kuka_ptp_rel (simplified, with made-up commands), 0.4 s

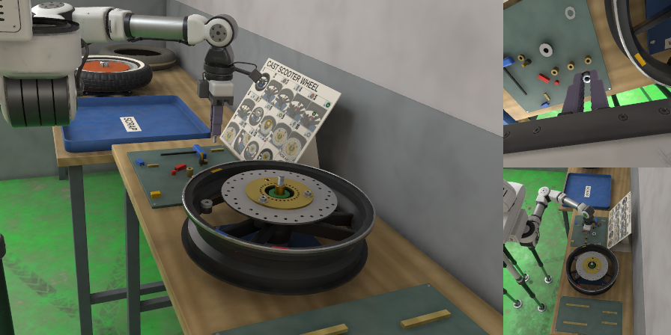R joints -89 97 83 119 81 93 -24, 609 204 169, 0 1 -100, -11 -99 -1, 11. Torso joints 649. Base. Camera 249 -801 541, 38 83 -40, 92 -38 8

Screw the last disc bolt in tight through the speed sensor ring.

PTP_REL {A1 8.34, A2 4.13, A3 0.49, A4 1.75, A5 -3.57, A6 -2.88, A7 -45.15}
GRIP(0.0)
SET_torso({t1 -3.0})
